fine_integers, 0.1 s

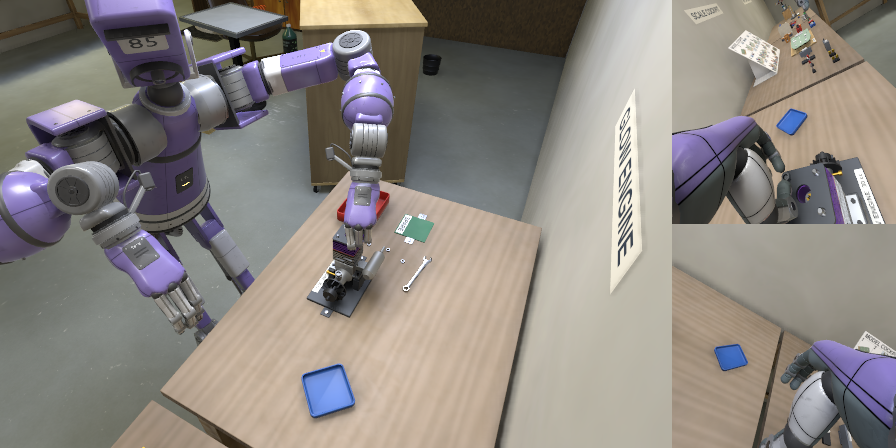R 428 -273 261, 0 0 -100, 100 -1 0, 69, tips 15 5 125, 21 89 125, 4 89 126, -12 89 122. L 516 97 161, 0 1 -100, -51 86 1, 5, tips 17 -33 106, 18 -61 108, 6 -44 72, -10 -40 65. Base. Camera 876 -425 796, -46 58 -68, 79 61 -1
42808,-27278,26141,-22262,-22111,47,6890,1516,487,12451,2130,8875,12542,430,8879,12552,-1236,8887,12214,51551,9689,16137,-8274,30292,130,451,1735,-3309,10589,1819,-6150,10807,612,-4369,7230,-999,-4032,6456,0,0,0

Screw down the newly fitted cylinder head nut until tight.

42819,-27266,26158,-22267,-22119,46,6913,1535,513,12453,2127,8865,12541,433,8872,12554,-1231,8833,12213,51332,9674,16128,-12946,28664,71,387,1736,-3295,10638,1784,-6119,10820,610,-4346,7352,-998,-4035,6592,-3,22,1
